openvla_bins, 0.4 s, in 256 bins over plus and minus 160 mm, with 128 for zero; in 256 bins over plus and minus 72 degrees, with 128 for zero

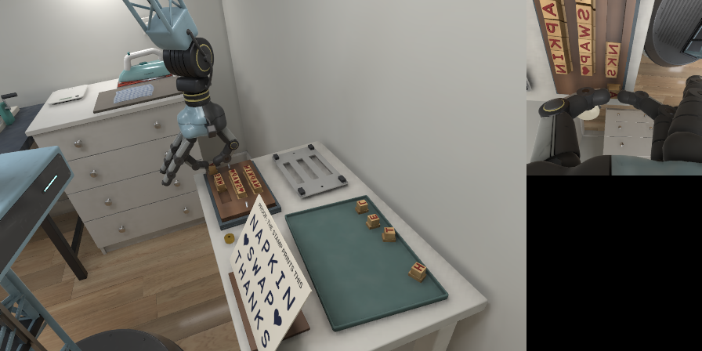R -137 -26 852, 9 83 55, -93 26 -25, 11, tips 0 -19 158, 30 119 162, 0 15 160, -30 118 162. Base. Camera 502, -12 -82 -57

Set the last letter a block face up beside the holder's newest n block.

127 115 114 130 141 138 0 128 130 127 128 121 132 128 125 127 128 121 133 128 128 128
